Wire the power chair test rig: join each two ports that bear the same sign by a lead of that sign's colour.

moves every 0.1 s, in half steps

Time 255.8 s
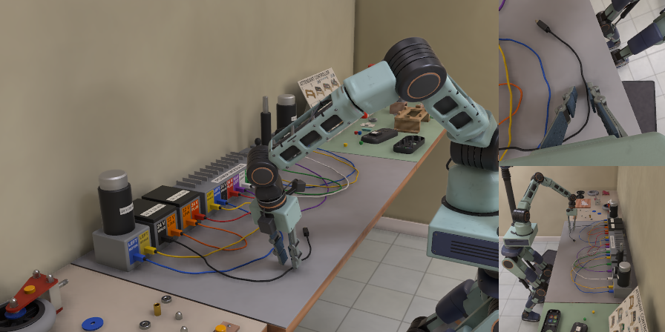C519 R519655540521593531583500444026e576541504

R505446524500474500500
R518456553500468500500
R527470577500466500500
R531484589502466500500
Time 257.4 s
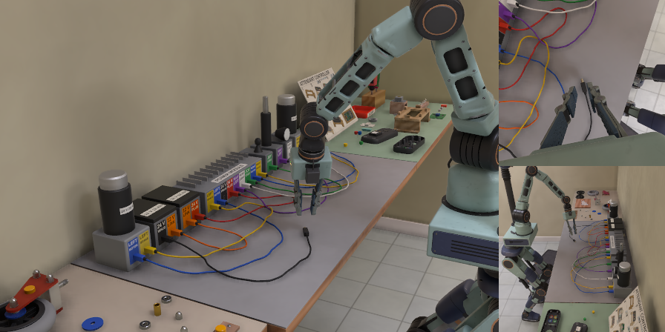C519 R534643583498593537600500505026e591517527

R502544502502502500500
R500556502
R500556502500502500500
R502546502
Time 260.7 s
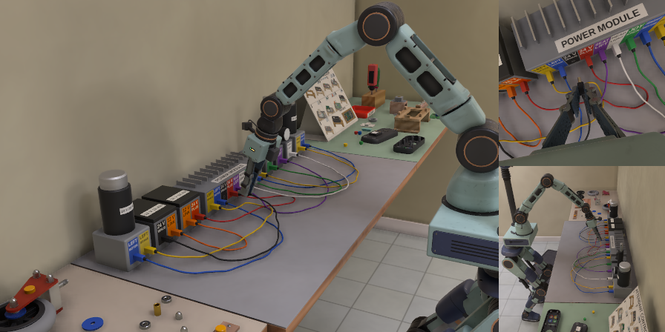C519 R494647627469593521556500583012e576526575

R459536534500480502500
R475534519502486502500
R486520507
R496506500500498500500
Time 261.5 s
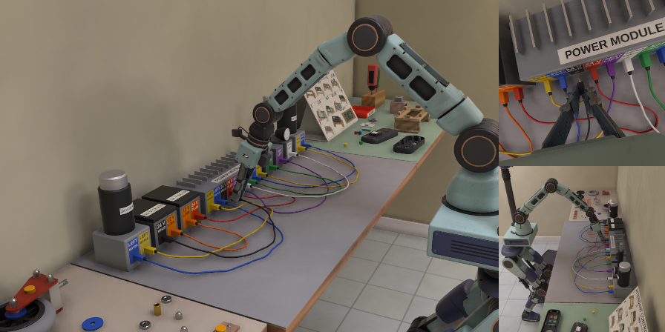C519 R487652631467593518549500587012e572534584

R480502507
R484498507
R488498506
R492500506
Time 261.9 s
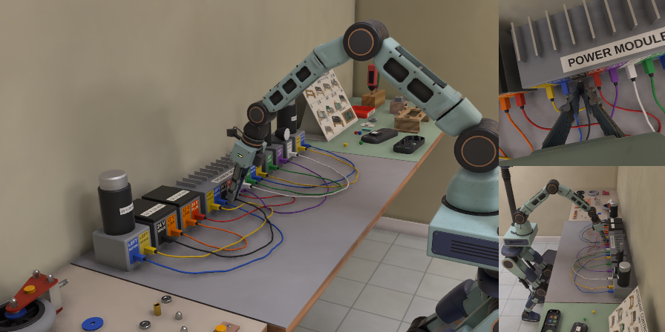C519 R484652632468593518549500587012e569536584

R492498506
R494496504502500502500
R494496504
R496498502
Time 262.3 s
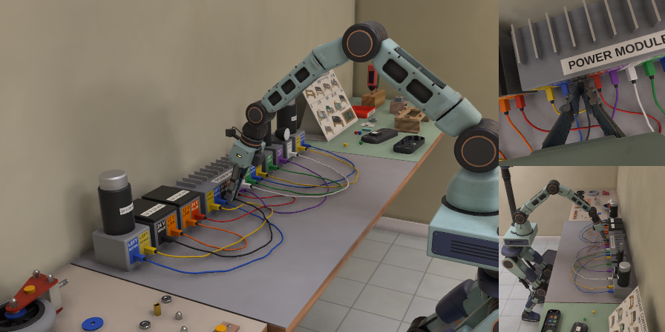C519 R483653633468593518549500587012e569537585

R496498502
R496498502
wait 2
R494500504
R488500506
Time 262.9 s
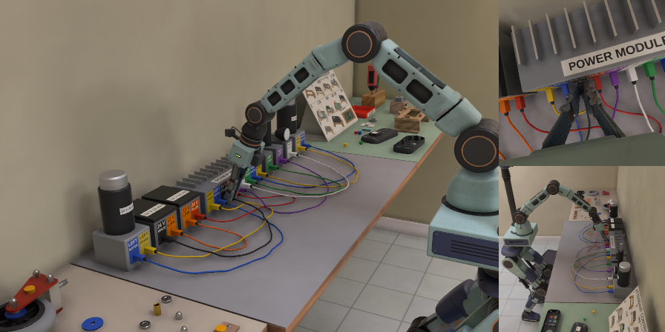C519 R483653633467593519549500587012e569537585

R486500507
R488500506502500504500
hold
hold
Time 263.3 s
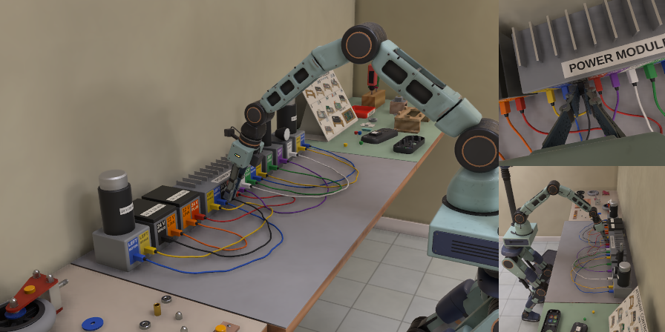C519 R482653634467593519549500587012e568538585

R496500502500502502500
R500500498500502500500
R502500498500500500500
hold
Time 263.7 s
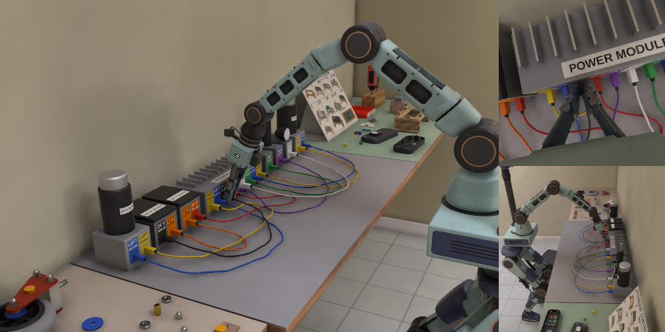C519 R482653634467593519549500587012e568538585

hold
R502500498500500500513
hold
R500500500
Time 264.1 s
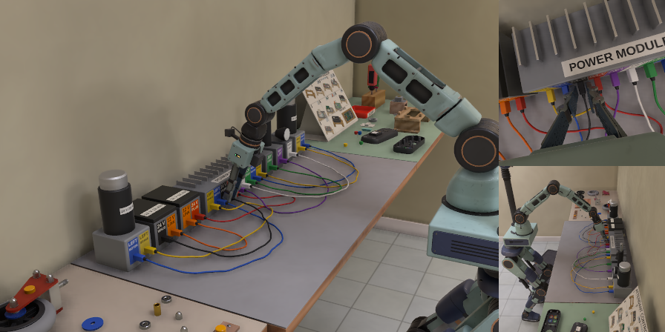C519 R482653633467593519549500587026e568538585

hold
hold
hold
R502496500
R508476496
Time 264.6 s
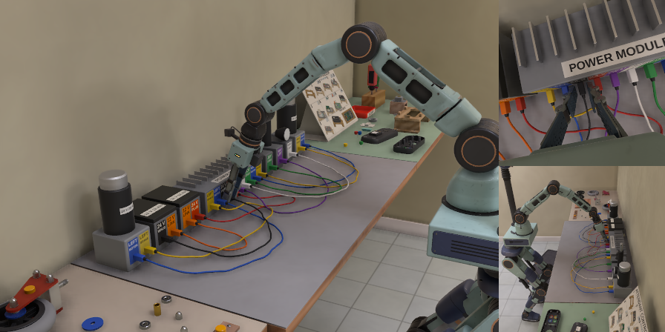C519 R482652633467593519549500587025e569537585

R516454491
R527436483
R537430479
R545430474
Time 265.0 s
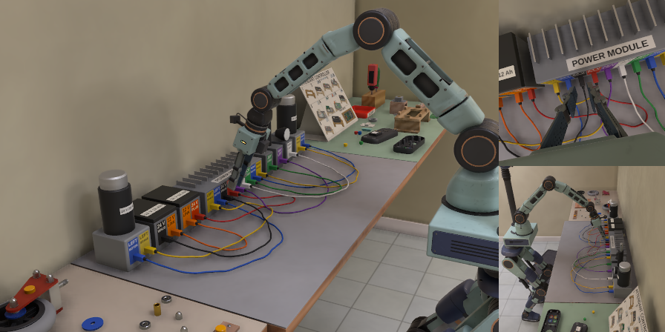C519 R488640630467592519549500587025e576528581

R549438472
R543450476
R533462481
R518482489
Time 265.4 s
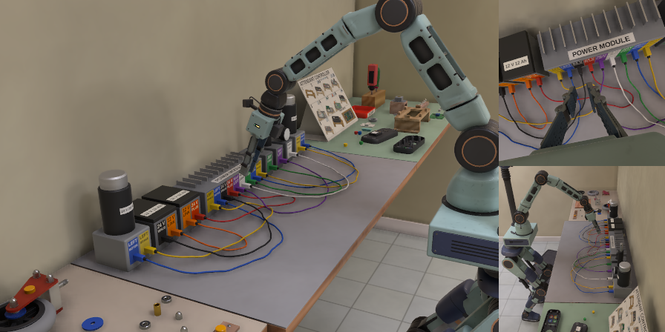C519 R497628625467592519549500587025e586519575

hold
hold
hold
hold
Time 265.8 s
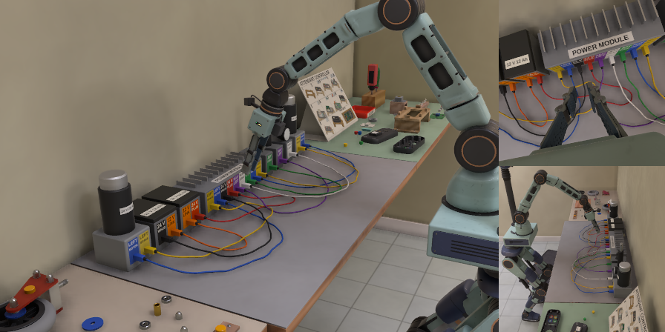C519 R498628625467593519549500587025e587518575

hold
hold
hold
hold
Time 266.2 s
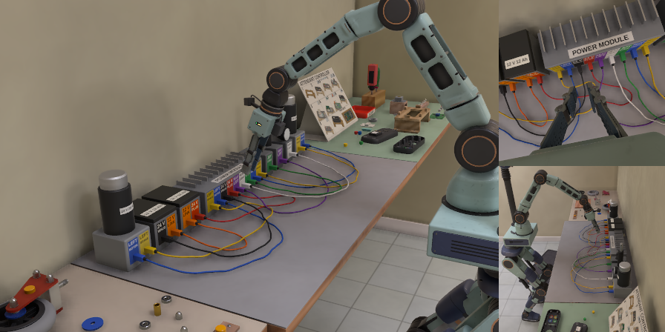C519 R498628625467593519549500587025e587518575

hold
hold
hold
hold
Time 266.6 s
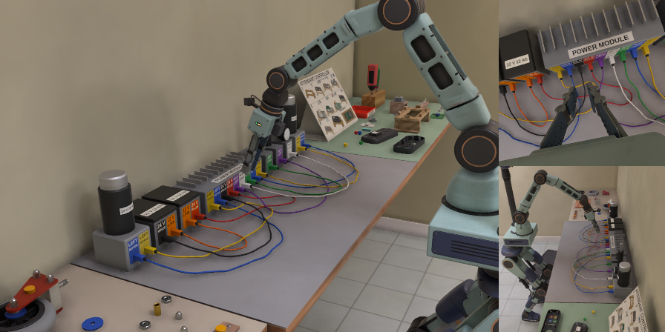C519 R497628625467593519549500587025e587518575

done
